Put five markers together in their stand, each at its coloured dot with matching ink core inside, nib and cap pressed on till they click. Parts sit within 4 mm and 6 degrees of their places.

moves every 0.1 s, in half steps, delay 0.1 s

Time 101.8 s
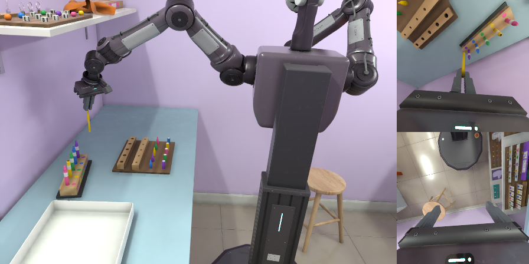C524 R606622604500600500401500515110e655503566 L394609538470592524437500422007e488512511

L487500394500472500500e499506490
L491510399500474500500e496510489
L496526419500478500500e492520484
L499540441500484500500e489524485
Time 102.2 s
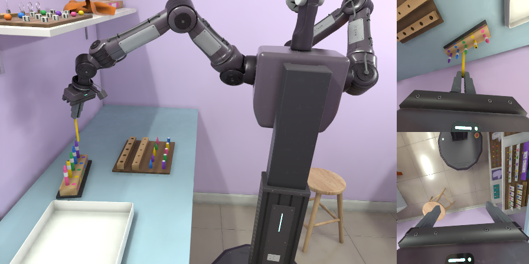C524 R606622604500600500401500515110e654503566 L390609515466592518455501411007e488514507

L502536468
L501524489
L502512499
L504504499
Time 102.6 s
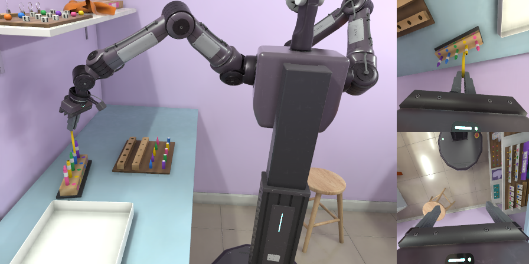C524 R606622603500600500401500515110e654503566 L390617507465592515462501408007e486518504

L503500497
hold
hold
hold
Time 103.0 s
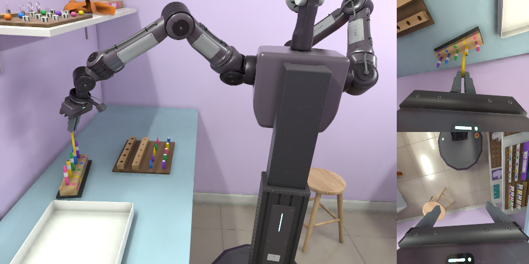C524 R606622604500600500401500515110e654503566 L390618507465592515462500408007e486518504

hold
hold
L490500497
L480502496
L476506498
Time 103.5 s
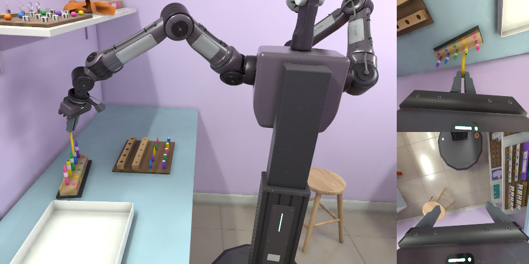C524 R606622604500600500401500515110e654503566 L388618507465592515462500408007e485519505

L476510498
L482510496
L490512497501498502500
L497516497
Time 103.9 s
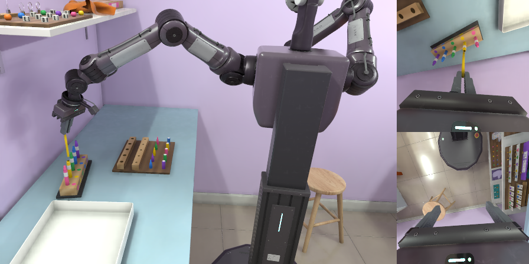C524 R606622604500600500401500515110e654503566 L383621507465592515462501408007e481524505

L499520498
L499522498
L501522497
L501514497
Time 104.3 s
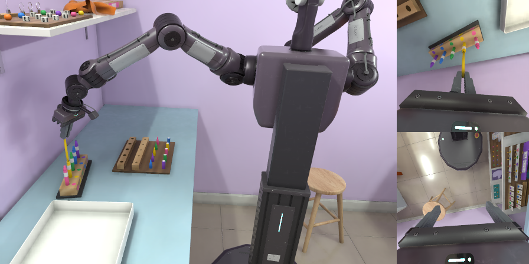C524 R606622604500600500401500515110e655503566 L383625507464592515462501407007e480527505

hold
hold
hold
L503520497
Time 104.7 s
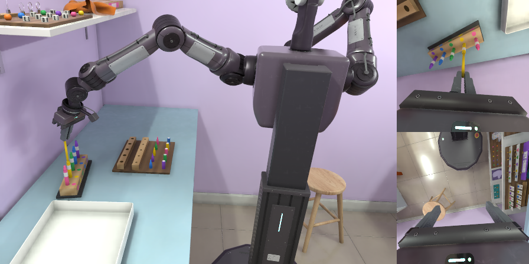C524 R606622604500600500401500515110e654503566 L383627507464592515462500407007e479528505

L501544497
L500562500
L502570499
L502564499
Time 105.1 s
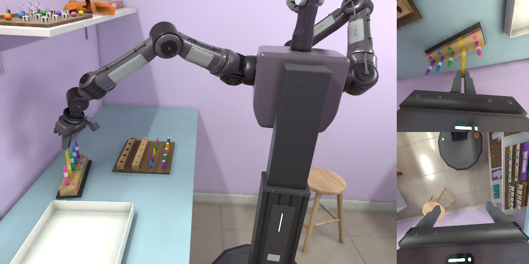C524 R606622604500600500401500515110e654503566 L383638507464592515462501407007e477533504

L504552499498500501510e482536508
L503538497498500501505e486528509
L503524497500500500512e492522503
L504510499e494514502
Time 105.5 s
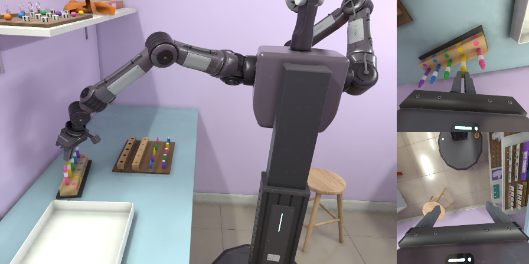C524 R606622604500600500401500515110e655503566 L383649507464592515462500407007e474541504

L501502497
hold
L501496497500500500518
L503488497
